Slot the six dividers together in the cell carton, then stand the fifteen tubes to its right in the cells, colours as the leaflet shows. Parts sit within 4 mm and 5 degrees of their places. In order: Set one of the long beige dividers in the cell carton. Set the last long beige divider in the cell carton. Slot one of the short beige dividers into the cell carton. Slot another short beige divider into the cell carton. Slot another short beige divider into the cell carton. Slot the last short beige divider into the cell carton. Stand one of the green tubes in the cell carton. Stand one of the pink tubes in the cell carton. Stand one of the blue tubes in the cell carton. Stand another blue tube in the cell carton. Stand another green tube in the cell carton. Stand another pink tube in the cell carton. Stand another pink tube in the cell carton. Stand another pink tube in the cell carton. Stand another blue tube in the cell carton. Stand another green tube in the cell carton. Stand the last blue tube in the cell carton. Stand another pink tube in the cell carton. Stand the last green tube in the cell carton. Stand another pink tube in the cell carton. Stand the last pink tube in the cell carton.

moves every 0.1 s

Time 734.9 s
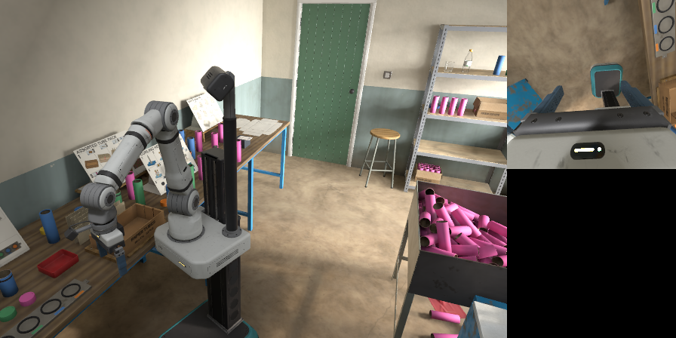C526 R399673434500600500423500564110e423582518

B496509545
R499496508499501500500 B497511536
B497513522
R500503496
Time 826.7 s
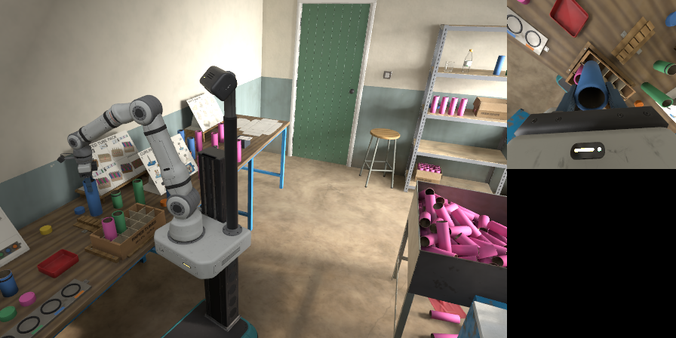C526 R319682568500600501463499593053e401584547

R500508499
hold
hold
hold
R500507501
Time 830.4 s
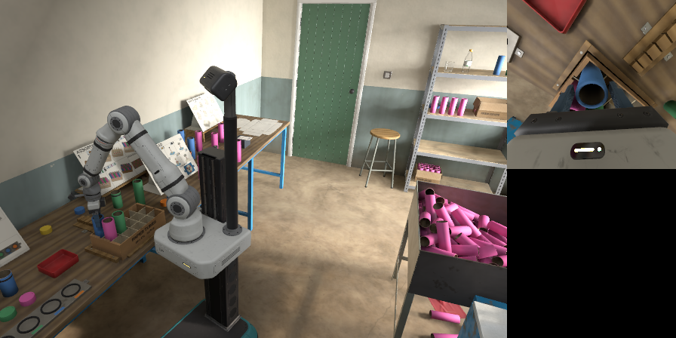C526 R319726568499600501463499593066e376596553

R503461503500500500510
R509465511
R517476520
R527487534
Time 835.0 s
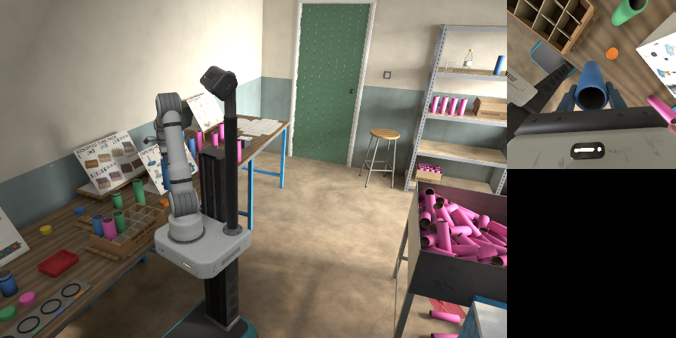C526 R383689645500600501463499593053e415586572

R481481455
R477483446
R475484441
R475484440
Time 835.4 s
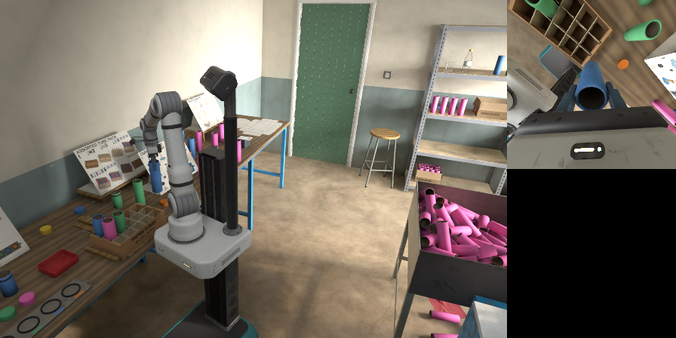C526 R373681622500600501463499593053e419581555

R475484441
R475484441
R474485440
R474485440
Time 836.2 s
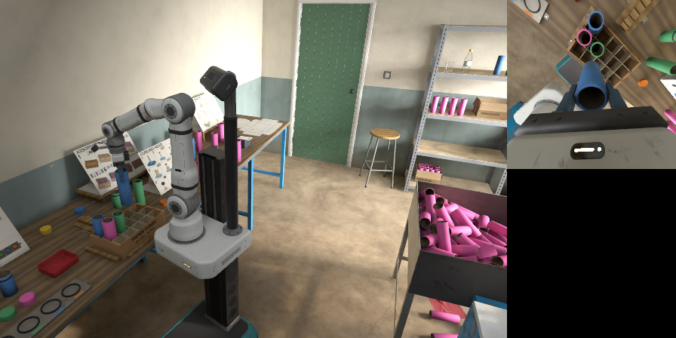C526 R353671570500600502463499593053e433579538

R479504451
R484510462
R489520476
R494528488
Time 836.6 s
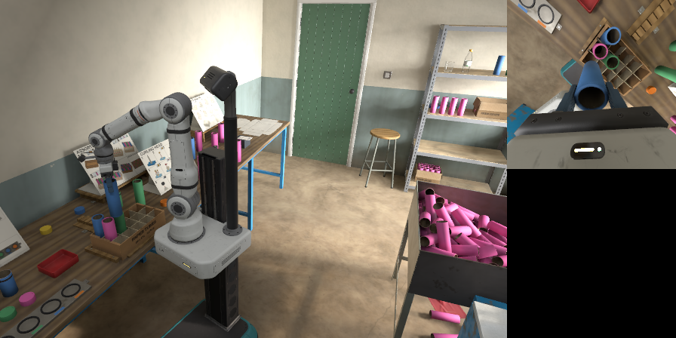C526 R347677556500600501463499593053e431579539

R497525496
R499517499
R500508500
hold
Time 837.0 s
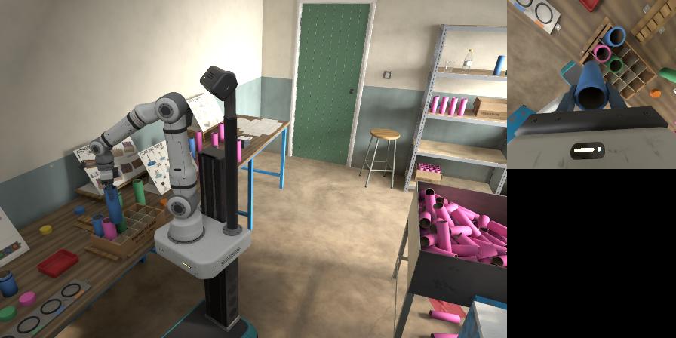C526 R347683556500600501463499593053e426579540

R500500500
hold
R500501500
R500505500
R501512500
R500524500
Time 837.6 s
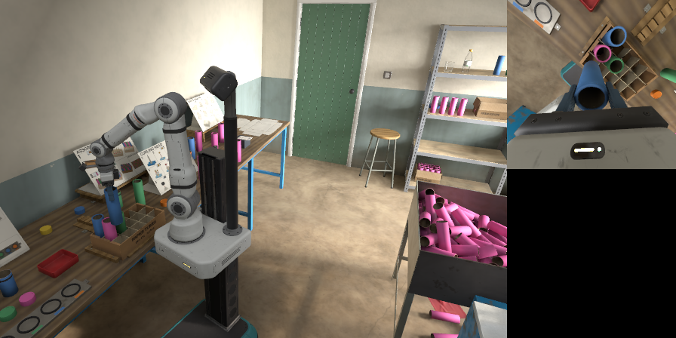C526 R347686556500600501463499593053e425579540

R500535500
R500540500
R501538500
R501529500
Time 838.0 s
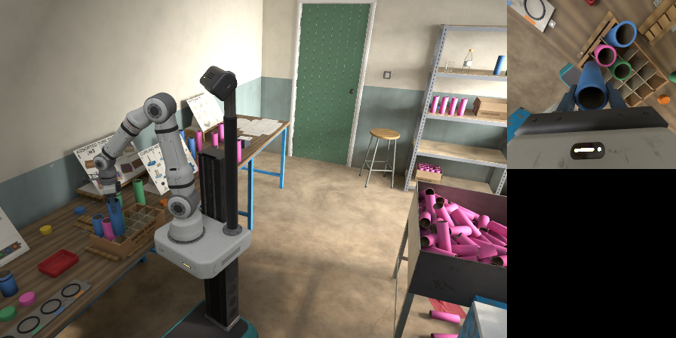C526 R347702556500600500463500593053e414581542

R500521500
R500515500
R500512500
R500510500
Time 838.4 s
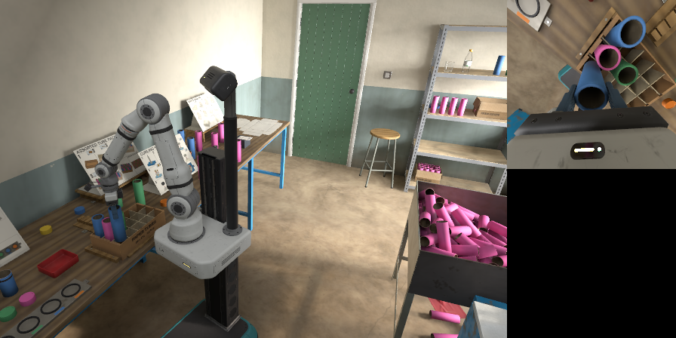C526 R347709556500600500463500593053e408582544

R500509500
hold
hold
hold
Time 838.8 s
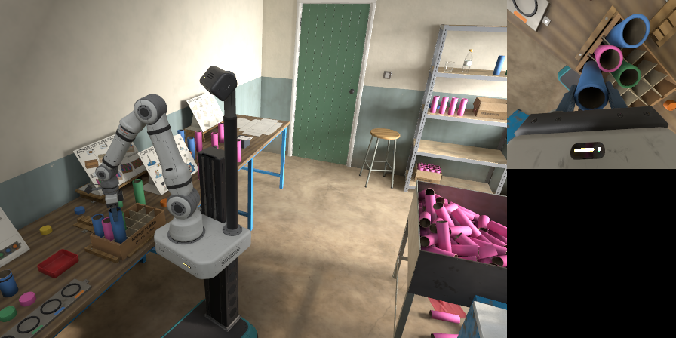C526 R347712556500600500463499593053e406582544

hold
R500508500
R500517500
R500529500
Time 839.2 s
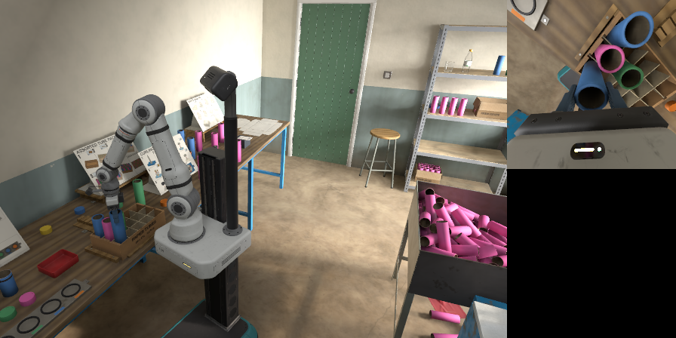C526 R347715556500600500463499593053e403583545

R500536500
R500532500
R500522500
R501511500
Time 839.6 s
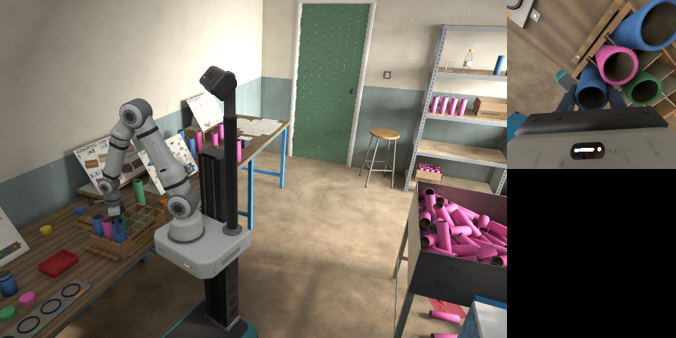C526 R347727556500600500463500593053e390588547

R500505500500500501513
R500502500
hold
hold
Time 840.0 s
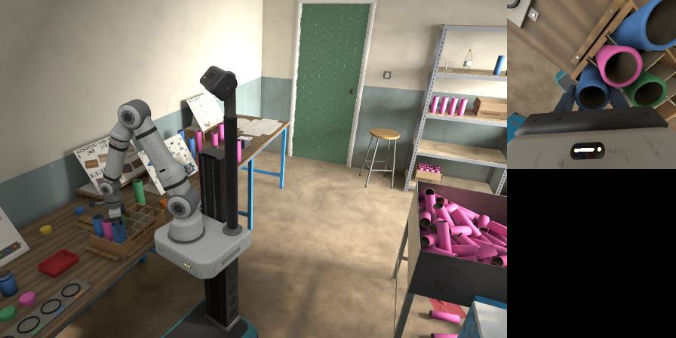C526 R347730556499600500463499593063e389588547

hold
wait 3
R500499500
R500492500
R500483500
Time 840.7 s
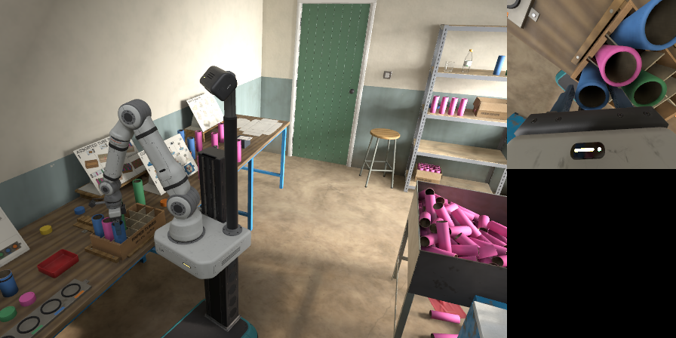C526 R347728556499600500463499593066e390588547

R500470501
R499461505500500499510
R498465515
R497476527
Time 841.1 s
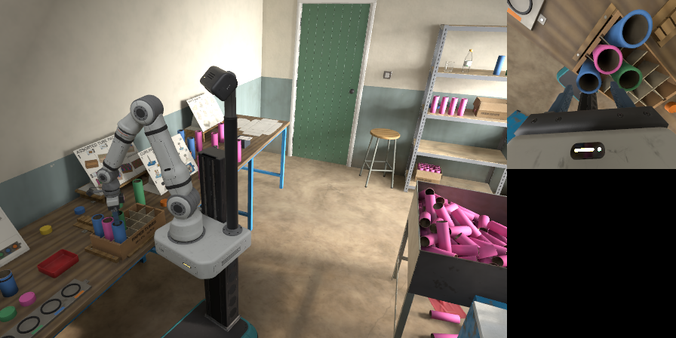C526 R347714559500600501463499593076e403583546

R495488544
R494495558500500500500
R493498566
R492498569
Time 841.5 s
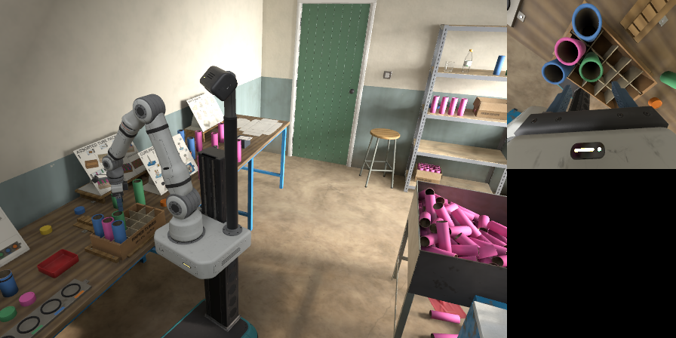C526 R344711581500600500463500593076e401584553

R492499569
R492499569
R493499570
R493499570
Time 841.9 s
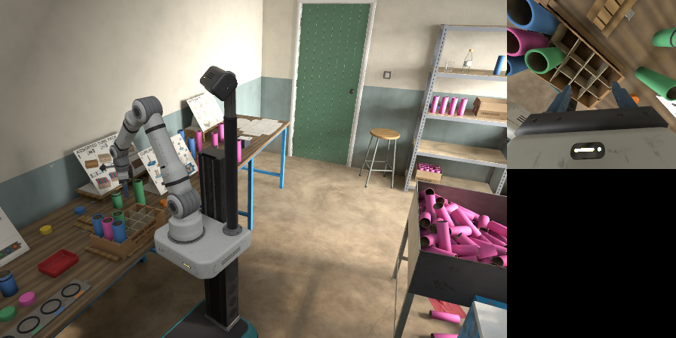C526 R340710611500600499463500593076e395590567

R492500570
R492500570
R492499569
R493500567
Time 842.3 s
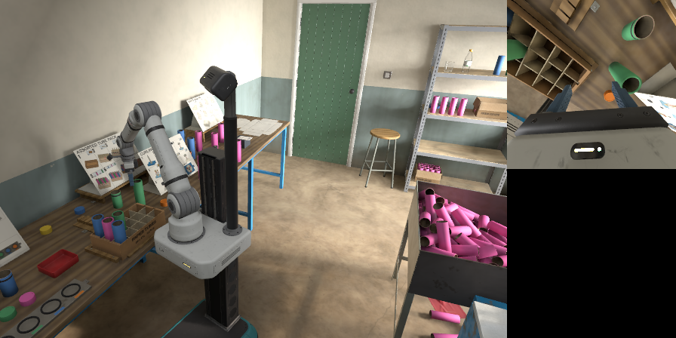C526 R337709640500600500463500593076e389599584

R493504558
R494508546
R496511529
R498512515
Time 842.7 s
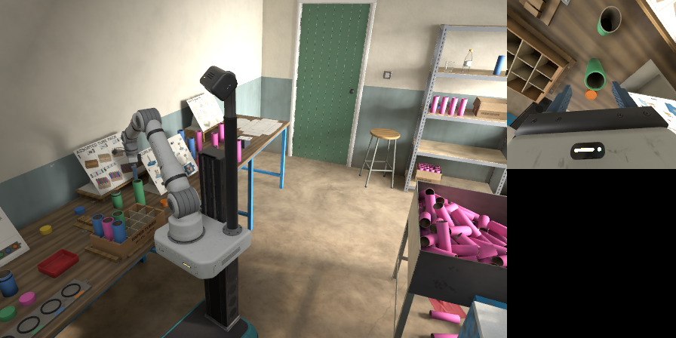C526 R334712660500600500463500593076e385610596

R499508505
hold
hold
hold
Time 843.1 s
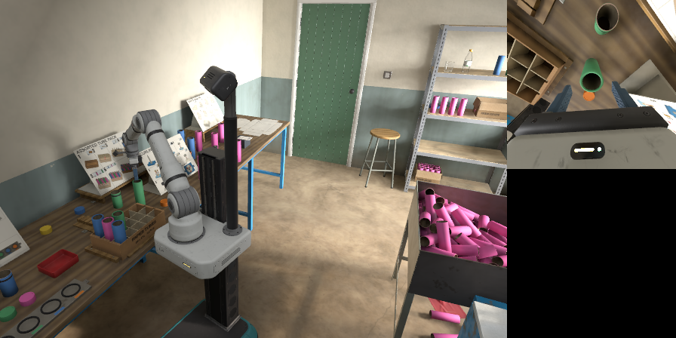C526 R334714661500600500463500593076e384611597

R500508500
R501518501500500499494
R501529501
R500534500
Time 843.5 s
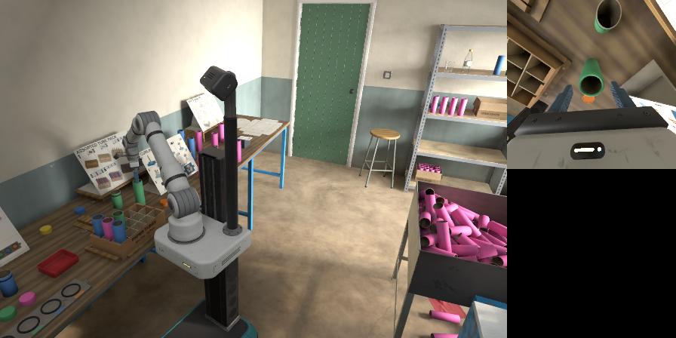C526 R334721662501600500463500593070e383614599

R500530499
R500521500500500501481
R500511500
hold
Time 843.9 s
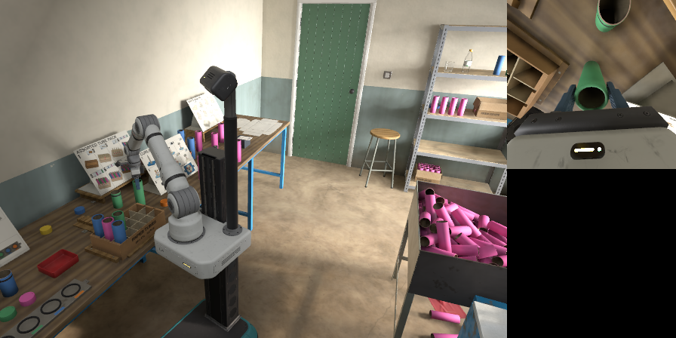C526 R334730662500600500463500593057e381618602

hold
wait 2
R500499500
R500492500
R500483500
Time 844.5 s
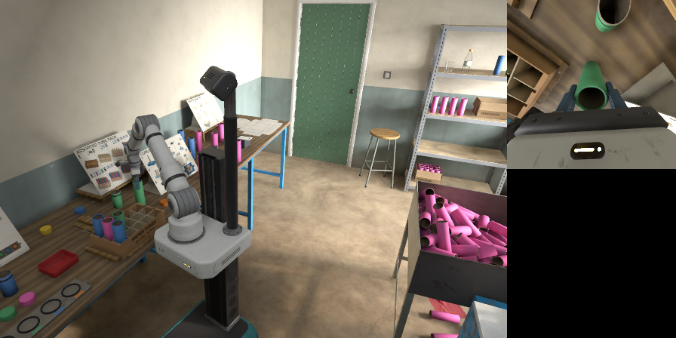C526 R334729662500600500463500593053e381618602

R500467500
R500452500
R499440500
R499436499
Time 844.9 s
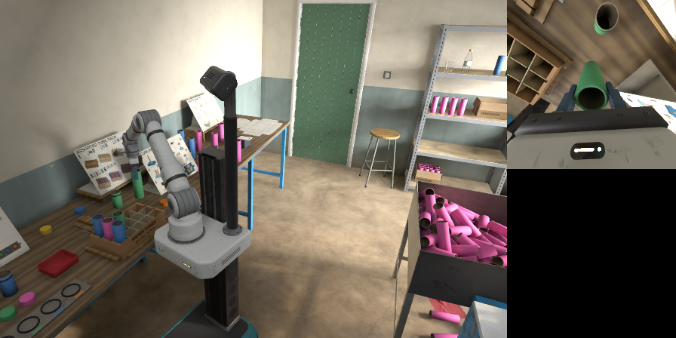C526 R334710662500600500463500593053e385610596

R499443496
R499454491
R498471478
R497485463
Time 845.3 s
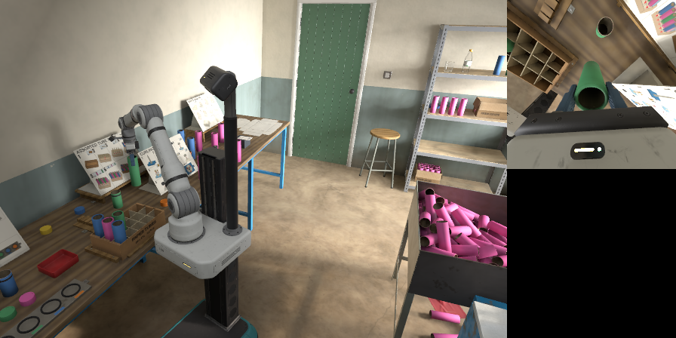C526 R334691659500600500463500593053e389602589

R497494447
R496498437
R496502432
R495504431
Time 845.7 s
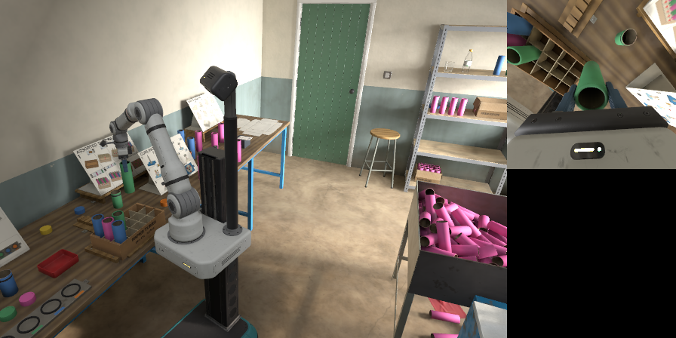C526 R333689635500600501463499593053e394592573

R495505432
R496506434
R497509443
R497513454
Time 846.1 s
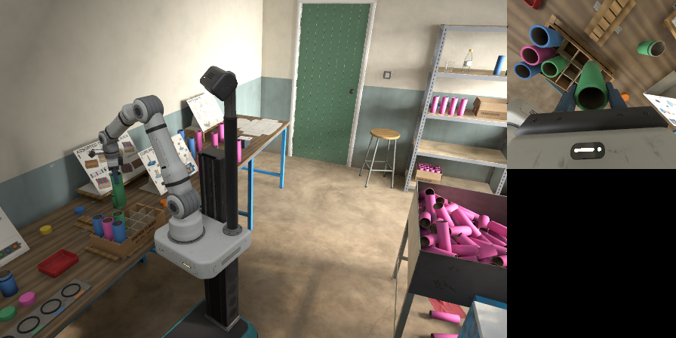C526 R331692607500600501463499593053e398587560

R497522471
R498529486
R499526495
R500518499
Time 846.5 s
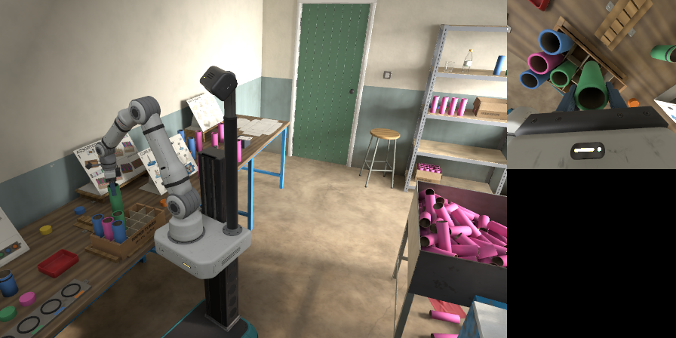C526 R331702596500600500463500593053e394588559

R501508499
hold
R500500500
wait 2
R500503500
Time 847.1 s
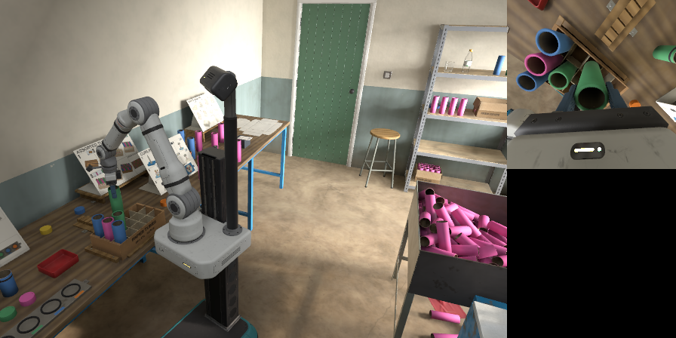C526 R331705596500600500463500593053e393588560

R500507500
R500510500
R500511500
R500510500
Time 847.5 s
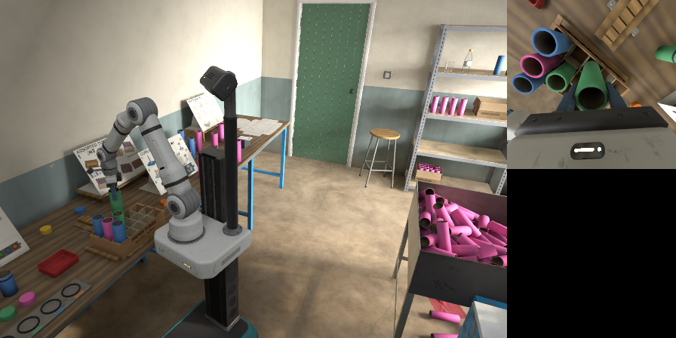C526 R331709596500600500463500593053e391589561

R501508500
R500505500
hold
hold
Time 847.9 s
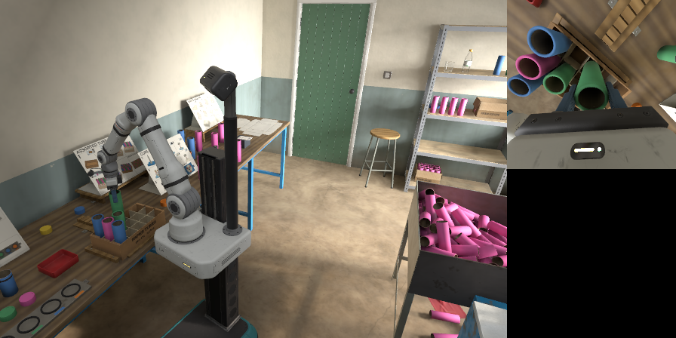C526 R331712596500600500463500593053e390590562

hold
R501507500
R501517500
R500529500
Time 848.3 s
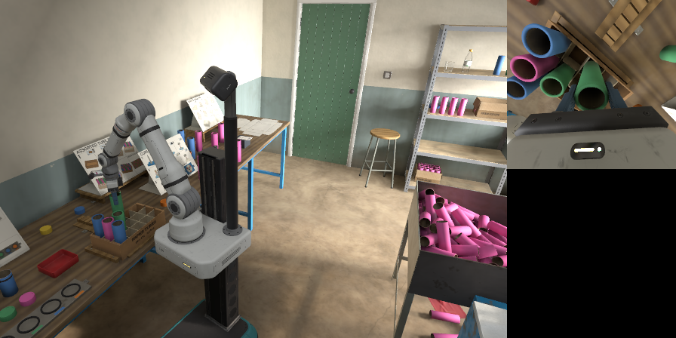C526 R331717596500600500463500593053e388591563

R500536500
R500532500
R500522500
R500512500
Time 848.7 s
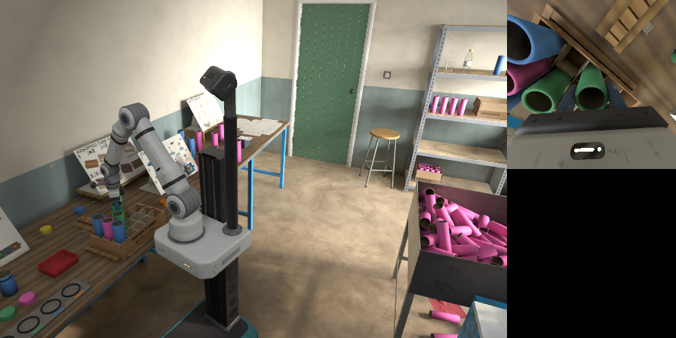C526 R331729596500600500463500593053e380597567

R500506500500500500513
hold
hold
hold
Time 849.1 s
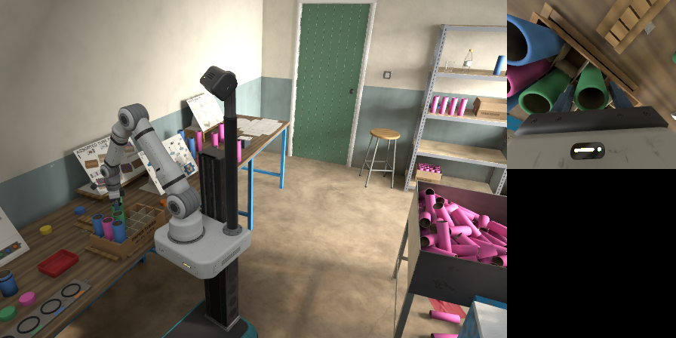C526 R331730596500600500463500593066e379597568

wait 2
R500499500
R500492500
R500483500
R501470500
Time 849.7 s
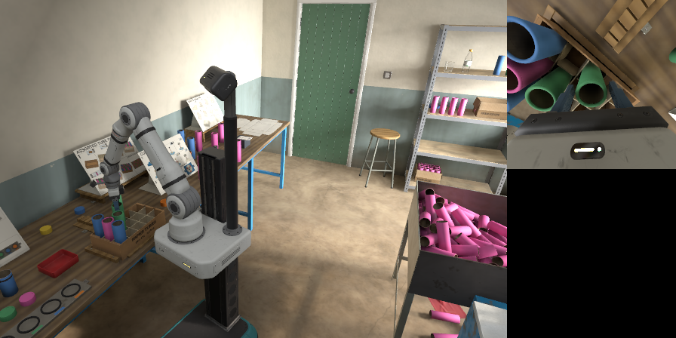C526 R331725596500600500463500593066e382596567

R503461503500500500510
R509465510
R517475519500501500500
R527487532500502500500
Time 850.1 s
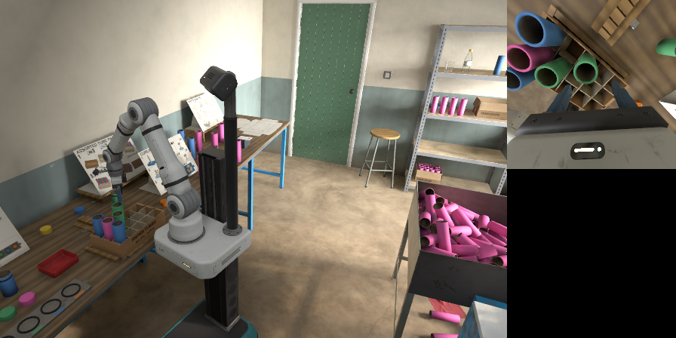C526 R336712602500600500464500593076e391590564

R537494543500502500500
R543497549500503499500
R545498551500504499500
R546499551500504500500
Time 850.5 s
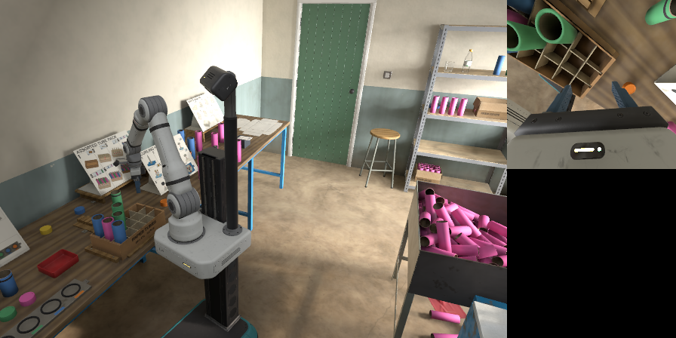C526 R354710623500600499469501595076e399589571

R546499552501504500500
R546499552501504499500
R546499552501505499500
R546499552501505499500
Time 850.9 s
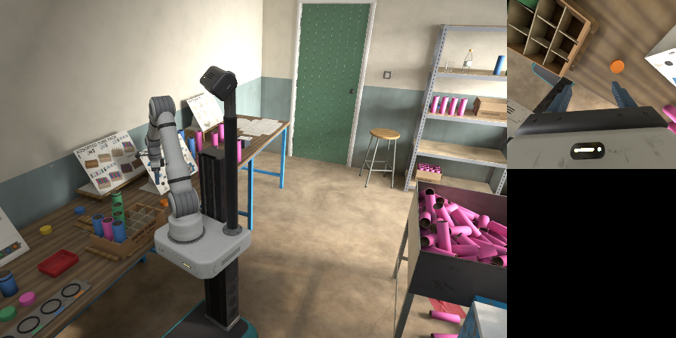C526 R373710645500600500475500597076e406591581

R546499552501504499500
R546499551500504499500
R546499552500504499500
R546499552501504499500
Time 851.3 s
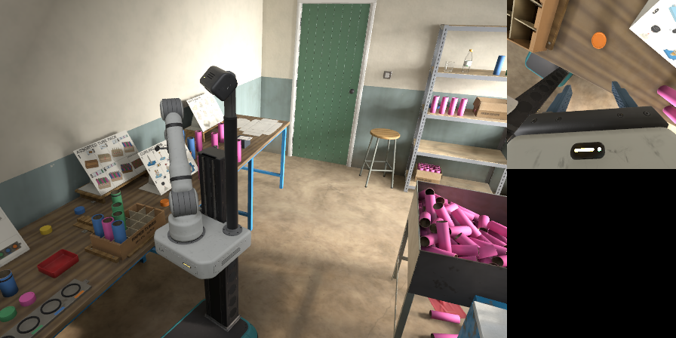C526 R393709667500600499481501598076e413596593

R544500550501504500500
R538503543
R530508534501502499500
R518511521
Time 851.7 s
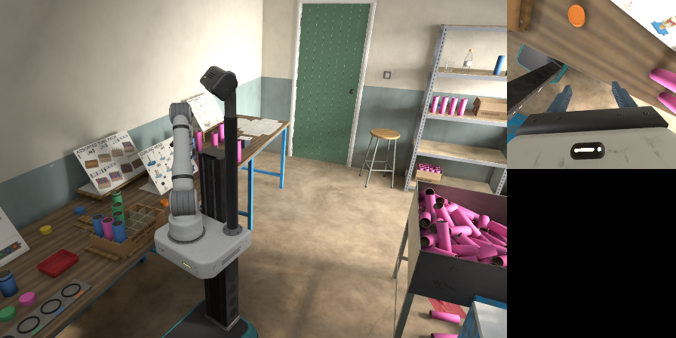C526 R408711684500600500485500599076e419604605

R508512510
R503507504
R501502501500500500500
R500500500
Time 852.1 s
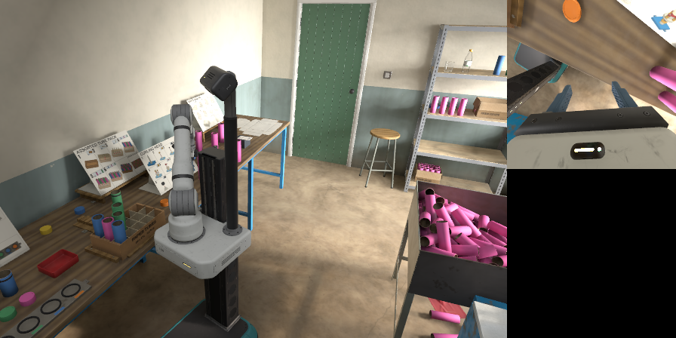C526 R409713686500600500485500599076e420607608

hold
hold
B498500501
B495500501
B491500503
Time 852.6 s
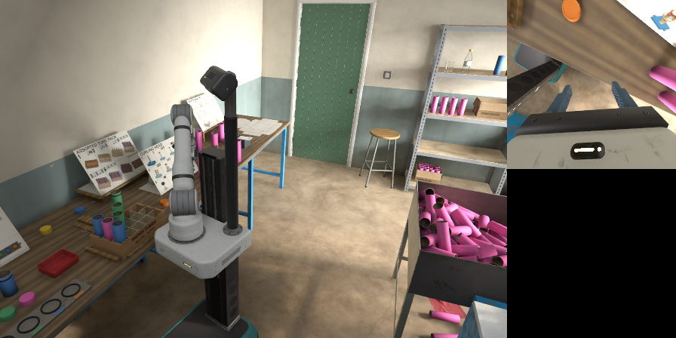C526 R409713687501600500485500599076e420607608

B487500505
B483500507
B479500509
B475499511
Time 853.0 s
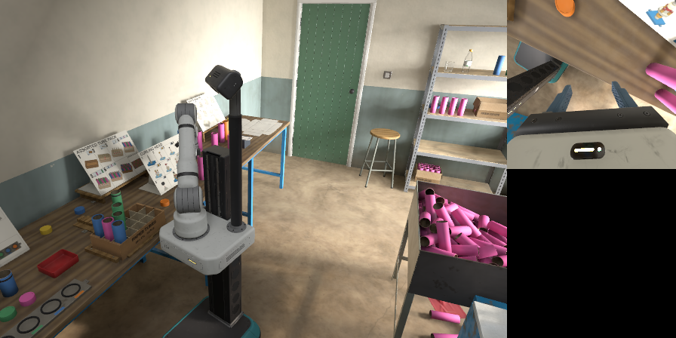C526 R413713692500600500484500599076e424607614

B472499511
B469498510
B466498510
B463498509
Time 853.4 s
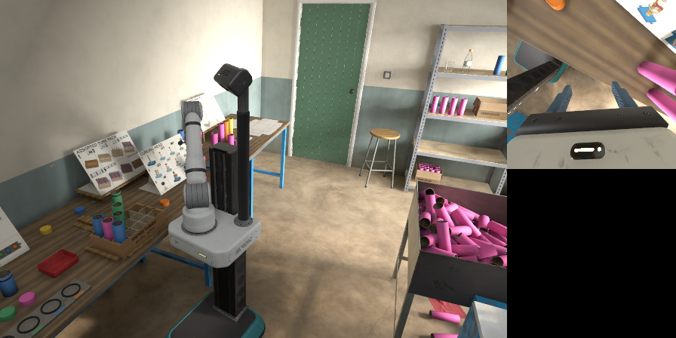C526 R415713701500600500480500598076e430607624

B460497508
B458497508
B456497507
B455496506
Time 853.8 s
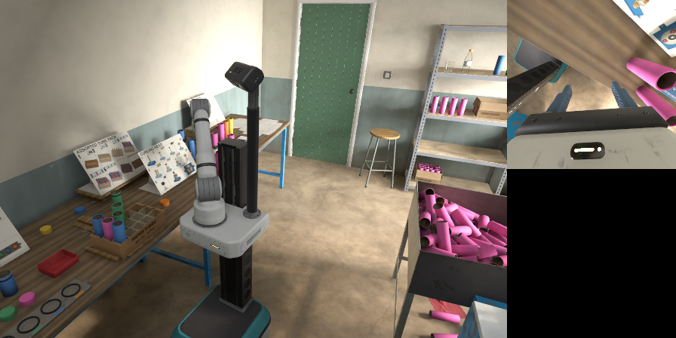C526 R420713715500600500476500597076e437607638

B455496506
B454496504
B453495503
B453495503
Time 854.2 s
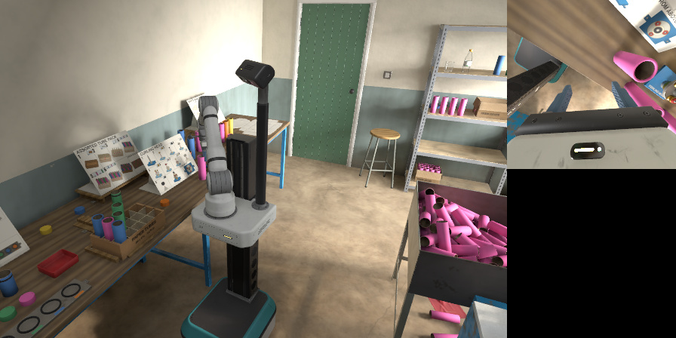C526 R424713728501600500473500596076e445607654

B453495503
B454495501
B455495500
B456494500
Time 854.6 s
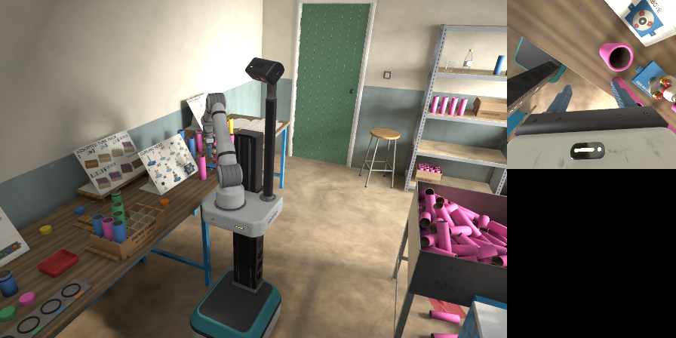C526 R429714746500600500468500595076e453607670

B458494499
B459494497
B461494496
B464493495
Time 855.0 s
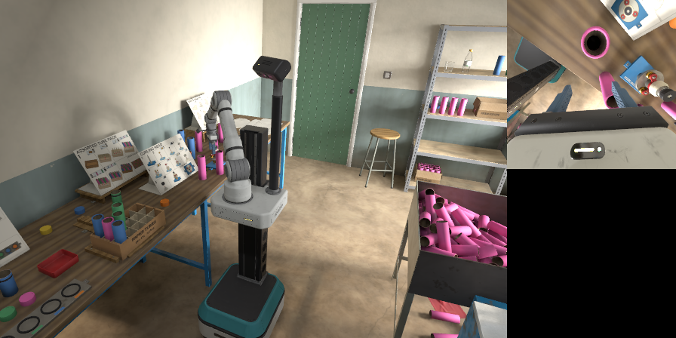C526 R432714760500600500464500593076e459607685

B467493494
B469493492
B472493492
B476492491
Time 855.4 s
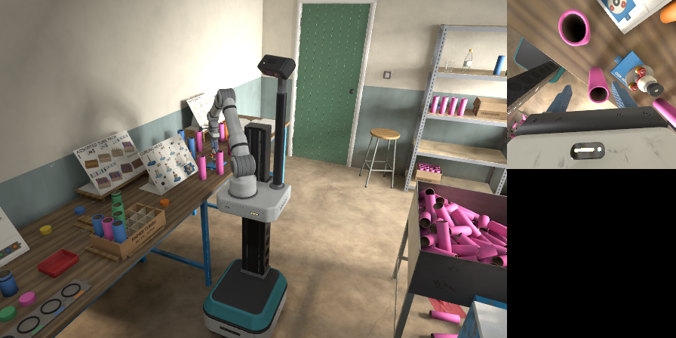C526 R435714770500600500462500592076e464607697

B479492490
B483492489
B487492489
B491492490
